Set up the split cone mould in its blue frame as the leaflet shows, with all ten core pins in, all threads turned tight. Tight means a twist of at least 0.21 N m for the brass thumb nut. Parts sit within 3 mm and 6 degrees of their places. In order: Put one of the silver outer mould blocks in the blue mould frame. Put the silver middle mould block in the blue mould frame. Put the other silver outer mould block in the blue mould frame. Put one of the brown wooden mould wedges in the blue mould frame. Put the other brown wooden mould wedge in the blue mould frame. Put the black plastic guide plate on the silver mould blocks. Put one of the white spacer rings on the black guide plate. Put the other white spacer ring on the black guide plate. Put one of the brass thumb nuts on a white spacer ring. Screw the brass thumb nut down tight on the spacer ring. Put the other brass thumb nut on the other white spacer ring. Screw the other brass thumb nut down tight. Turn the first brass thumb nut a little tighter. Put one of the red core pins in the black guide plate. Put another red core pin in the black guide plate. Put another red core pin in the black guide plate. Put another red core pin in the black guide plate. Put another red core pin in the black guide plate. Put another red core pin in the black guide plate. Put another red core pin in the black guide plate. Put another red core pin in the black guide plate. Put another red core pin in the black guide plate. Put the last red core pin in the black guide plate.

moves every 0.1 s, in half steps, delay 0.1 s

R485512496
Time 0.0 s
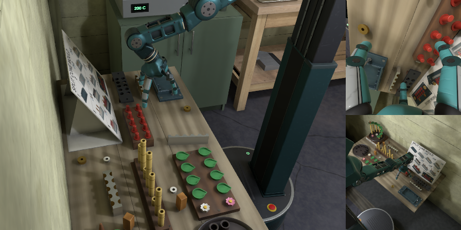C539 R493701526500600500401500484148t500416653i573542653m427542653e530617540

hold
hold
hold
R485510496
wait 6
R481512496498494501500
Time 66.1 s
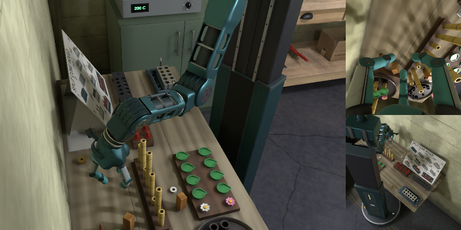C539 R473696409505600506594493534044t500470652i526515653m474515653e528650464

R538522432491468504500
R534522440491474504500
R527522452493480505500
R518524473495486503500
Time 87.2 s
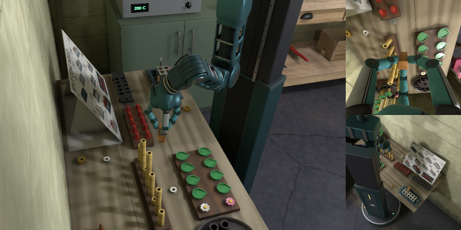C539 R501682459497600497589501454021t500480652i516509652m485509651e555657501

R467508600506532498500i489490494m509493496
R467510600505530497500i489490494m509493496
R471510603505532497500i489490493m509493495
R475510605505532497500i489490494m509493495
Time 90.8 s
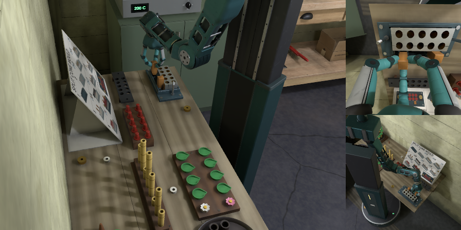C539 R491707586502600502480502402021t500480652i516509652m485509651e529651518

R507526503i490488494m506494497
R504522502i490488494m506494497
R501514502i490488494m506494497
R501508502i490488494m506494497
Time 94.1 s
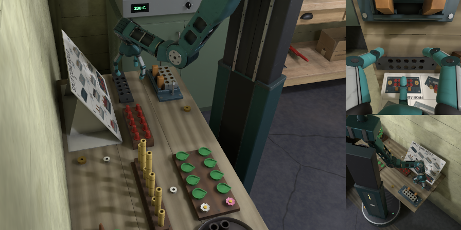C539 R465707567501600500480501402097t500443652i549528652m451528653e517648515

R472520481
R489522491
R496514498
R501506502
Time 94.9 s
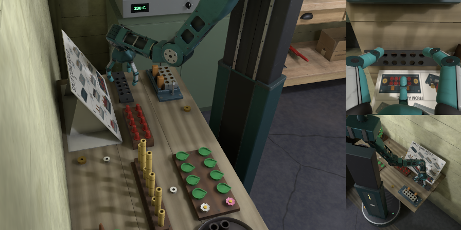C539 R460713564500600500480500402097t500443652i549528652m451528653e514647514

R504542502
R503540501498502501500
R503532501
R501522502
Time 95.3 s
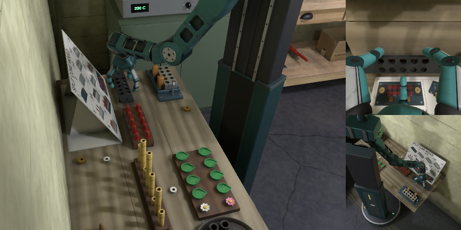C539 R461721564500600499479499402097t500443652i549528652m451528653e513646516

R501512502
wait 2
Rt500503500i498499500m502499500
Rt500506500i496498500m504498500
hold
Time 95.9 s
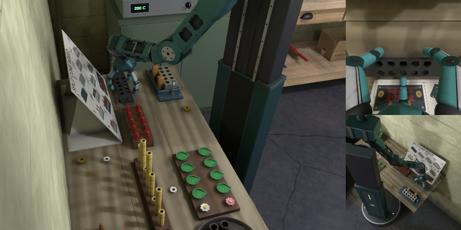C539 R461722565500600500479500402095t500444652i548528652m451528653e512646516

Rt500505500i496497500m504498500
Rt500505500i496498500m504498500
Rt500505500i496498500m504498500
Rt500505500i496498500m504498500
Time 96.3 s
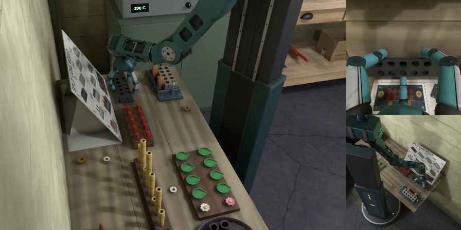C539 R461722565500600500479500402083t500451652i544525652m456525653e512646516

Rt500505500i496497500m504497500
Rt500505500i496497500m504497500
Rt500505500i496497500m504497500
Rt500499500i496497500m500500499
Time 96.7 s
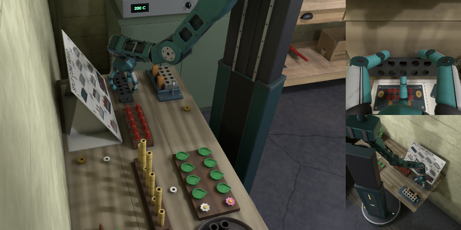C539 R461722565500600500479500402073t500457653i539522653m460523653e512646516

Rt500499500i496497500
Ri495497500
hold
Rt500501500i499499500
Rt500510498i489494497m512493499
Rt500518495i479488492m523487494
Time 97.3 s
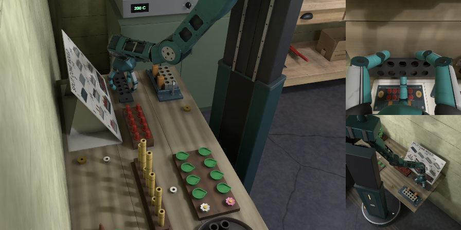C539 R461722565500600500479500402069t500459652i534520653m459524652e512646516

Rt500522493i472484488m530483491
Rm530483490
Rt500513496i477487490m531482490
Rt500510497i480489492m531482490
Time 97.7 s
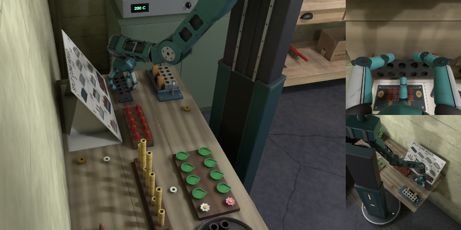C539 R461722565500600500479500402058t500468650i528516651m458524652e512646516

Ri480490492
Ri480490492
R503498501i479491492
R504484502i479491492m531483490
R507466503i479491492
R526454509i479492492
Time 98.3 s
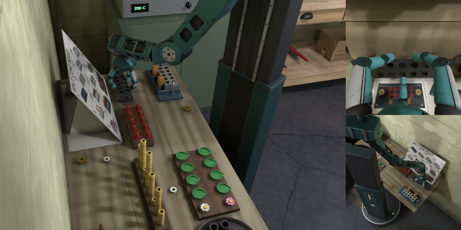C539 R461718565500600500479500402058t500468650i528516651m458524652e514647515

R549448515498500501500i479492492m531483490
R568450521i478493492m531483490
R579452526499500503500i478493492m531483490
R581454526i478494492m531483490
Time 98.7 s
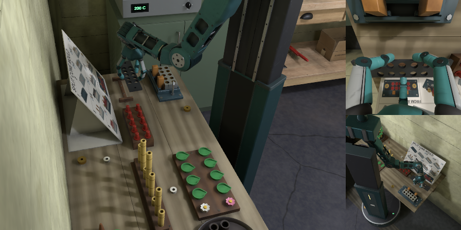C539 R474707569498600499479499402038t500474648i518510647m470517650e525652512

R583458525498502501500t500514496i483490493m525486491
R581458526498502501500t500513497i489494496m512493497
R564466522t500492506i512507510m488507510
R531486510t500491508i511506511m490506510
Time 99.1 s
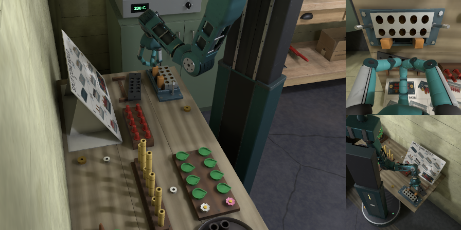C539 R491697574497600499478498402007t500485647i507504645m489506646e533654511

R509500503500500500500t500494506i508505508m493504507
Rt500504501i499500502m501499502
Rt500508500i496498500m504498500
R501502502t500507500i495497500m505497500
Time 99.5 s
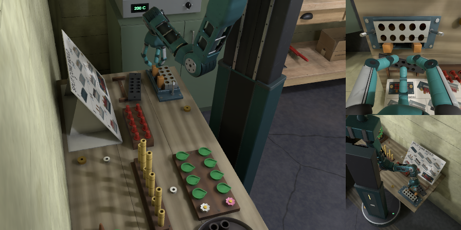C539 R492697574497600499478498402020t500481653i514508653m483510653e534654511

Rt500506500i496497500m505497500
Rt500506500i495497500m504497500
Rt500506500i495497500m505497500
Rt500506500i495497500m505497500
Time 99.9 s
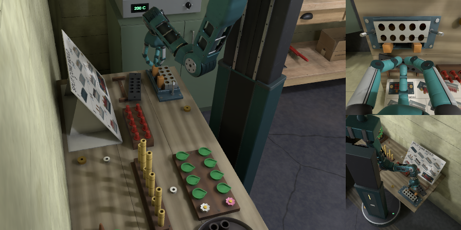C539 R492697574497600499478498402006t500489653i508505653m488507653e534654511

Rt500506500i496497500m505497500
R500500500t500496499i505503499m498501499
R492490498498504501500t500489499i510506499m492504499
R481490496497508499500t500486499i514508499m488507500
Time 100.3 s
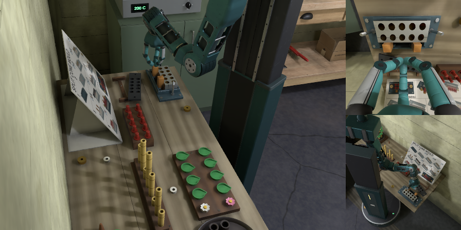C539 R491696573497600498477498403008t500487652i510506652m489506652e533654511

R467514491496512498500t500483500i516509500m485509500
R454540486495516496500t500482500i516509500m484509500
R443552484494518495500t500482500i516509500m484509500
R444552485495520496500t500482500i516509500m484510500
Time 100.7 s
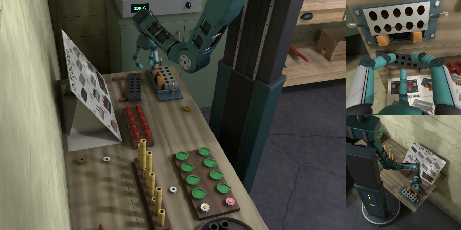C539 R481702570499600495466495406052t500465653i529517652m471517652e525651514

R458550488496516498500t500483500i516509500m484509500
R474544491496512498500t500484500i515509500m485509500
R491536497t500490500i510506500
R500526500
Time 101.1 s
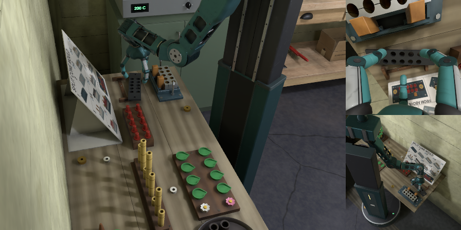C539 R474712568501600493457494410092t500445653i547527653m453527653e519648517

Rm498501500
R501504502
hold
hold
R502516503
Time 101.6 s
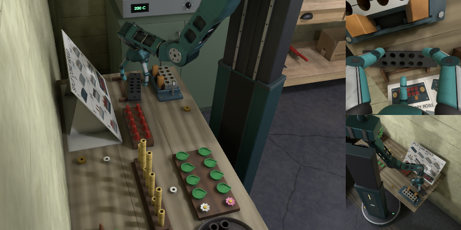C539 R474713568501600493457494410096t500444653i549528653m451528653e519648517

R504532502
R504538502501502502500
R503536501
R503530501500500500500
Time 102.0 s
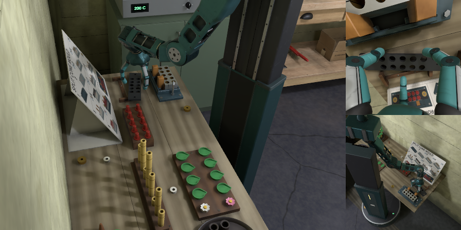C539 R474720568500600493456494410096t500444653i549528653m451528653e518648518

R501522502
R501512502
hold
hold
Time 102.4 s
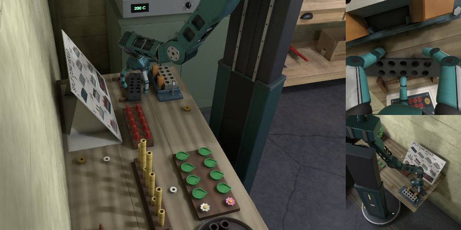C539 R474723568500600493457494410096t500444653i549528653m451528653e518647518

Rt500503500i498499500m502499500
Rt500505500i496498500m504498500
hold
Rt500505500i496498500m504498500
Rt500505500i496498500m504498500
Rt500505500i496498500m504498500
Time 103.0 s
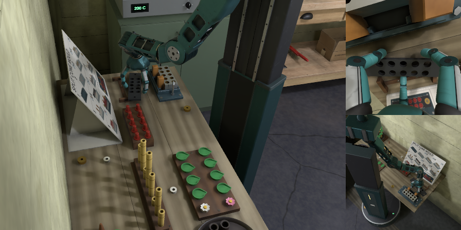C539 R474723568500600493457494410085t500450653i544526653m455526653e518647518

Rt500505500i496498500m504498500
Rt500505500i496497500m504497500
Rt500505500i496497500m504497500
Rt500505500i496497500m501500500
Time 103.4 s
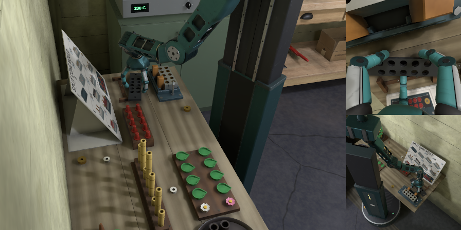C539 R474723568500600493457494410075t500456653i540523653m459524653e518647518

Rt500506500i496497500
Rt500501500i495497500
hold
Ri495497500m501500500
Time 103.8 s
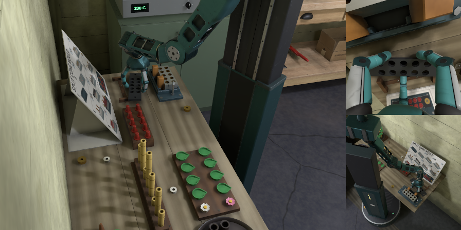C539 R474723568500600493457494410070t500459653i535520653m458524653e518647518

Ri495497500
hold
Rt500506499i494497498m506496499
Rt500514496i484491494m518490496
Rt500521493i474485488m528484491
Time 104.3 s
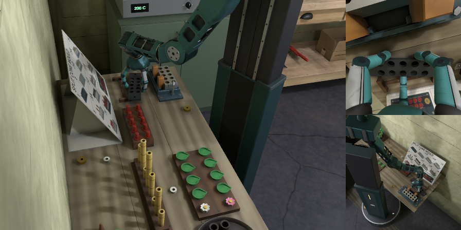C539 R474723568500600493457494410066t500462652i532519653m458524653e518647518

Rt500519494i473485488m531482490
Rt500514495m533481489
Rt500510496i478488490m531482490
Rt500510497i479490491
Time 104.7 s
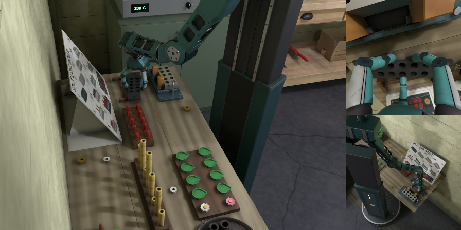C539 R474724568500600493457494410056t500471650i526515650m457525652e518647518

Ri479490491
Ri479491491
Ri479491491m532483490
R501496502i478492491m532483490
R501490502i478493491m532483490
R503484501502498503500i478493491m532483490
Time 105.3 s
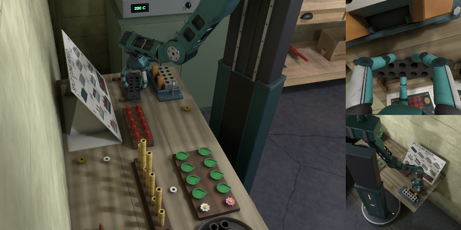C539 R474722569500600493457494410056t500471650i526515650m457525652e518647518

R503478501505496504500i477494491m532483490
R504476499508496504500i477494491m533483490
R503476501509494506500i477495491m533483490
R503482501508496504500t499509497i477495491m533483490
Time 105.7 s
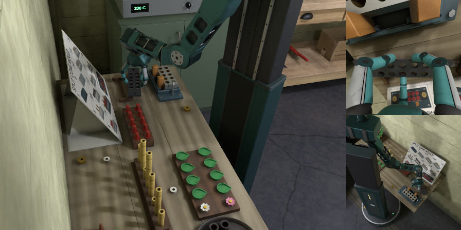C539 R474717568497600499460497408056t500471650i526515650m457525652e522650514

R503488501504498502500i477495491m533484490
R503494501501498502500t499509497i477496491m533484490
Rt499509497i477496491m533484490
Ri477497491m533484490
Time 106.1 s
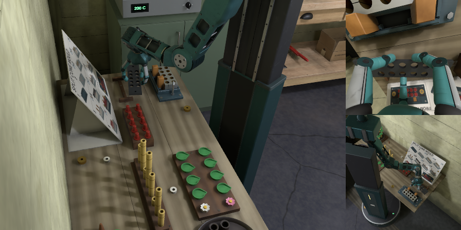C539 R474715568496600501461499408056t500471650i526515650m457525652e524651513

Rt499508497i477497491m533484489
R501500502t499508497i477497491m533484489
R502488503t499508497i477498491m533484489
R504476502500498500500t499508497i477498491m533484489
R515468504500496500500t499507497i477498491m533484489
R527462508500494500500t499507498i477499492m533484490
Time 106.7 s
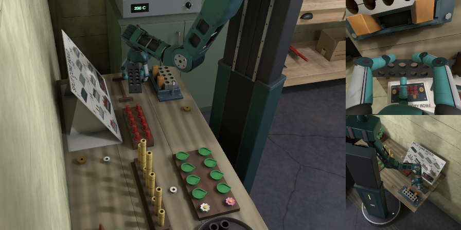C539 R475711569496600501462499407056t500470650i526515650m457525652e525652512

R541464513500492500500t499507498i477499492m533484490
R550468516500490500500t499507498i477499492m533484489
R554470518500490500500t499507497i477500492m533484489
R553470520500490500500t499507497i477500492m533484489
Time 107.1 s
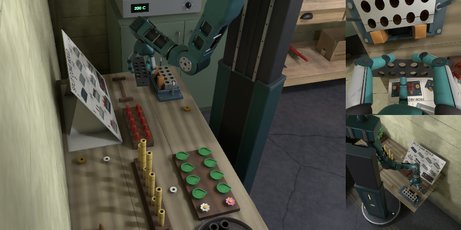C539 R484703571496600501468499405057t500470650i526515650m457525652e531654511

R554474518500490500500t499507497i477500492m533484489
R553480517500490500500t499507498i477500492m533484489
R542498515502492499500t499506498i477500492m533485489
R528516509t499506498i477500492m533485489
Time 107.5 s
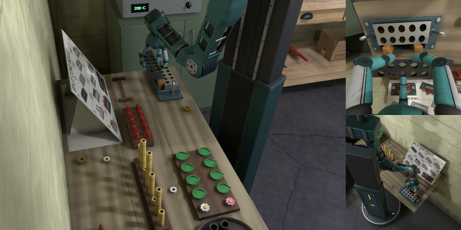C539 R495698575495600501476500403057t500470650i526515650m457525652e536655509

R515524504500498500500t499507498i477500492m533485489
R505520504t499507498i478499492m533485489
R501512502t499506498i478499492m533485489
R501506502t499506498i478499493m533485489
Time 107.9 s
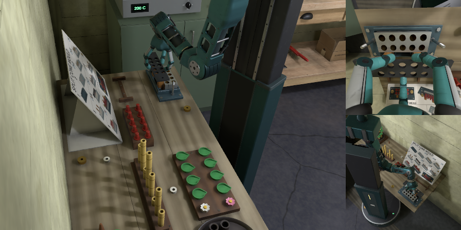C539 R498702576496600501477500403057t500470650i526515650m457525652e537655508

Rt499506498i478499492m534485489
Rt499506498i477499492m534485489
R504500502t499506498i477499492m534485489
R513502505t499506498i478499492m534485489
R527502511t499506498i478499493m534486489
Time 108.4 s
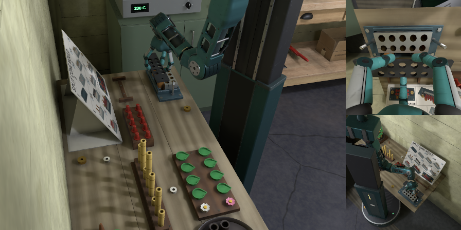C539 R498702576496600501477500403057t500470650i526515650m457525652e538655508

R539502514t499506498i478499493m534486489
R545502515502498499500t499506498i477499492m534486489
R541504513t499506498i477499492m534486489
R531506510500500500500t499506498i477499492m534486489
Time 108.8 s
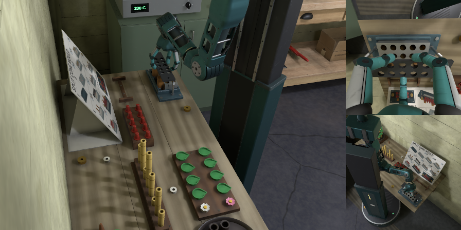C539 R506702579496600502478501402057t500470650i526515650m457525652e541656507

R519510506t499506498i477499492m534486489
R508514504t499506498i477499492m534486489
R504512502t499506498i477499492m534486489
R502510503t499506498i477499492m534486489
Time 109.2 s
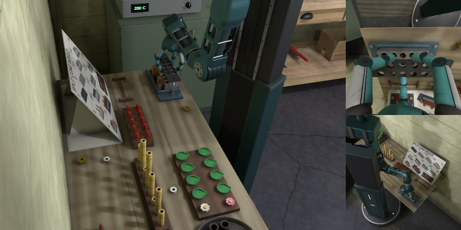C539 R509704580496600501478500403057t500470650i526515650m457525652e542656506

R501510502t499506498i477499492m534486489
R501508502t499506498i477499492m534486489
Rt499506498i477499492m534486489
Rt499506499i477499493m534486489
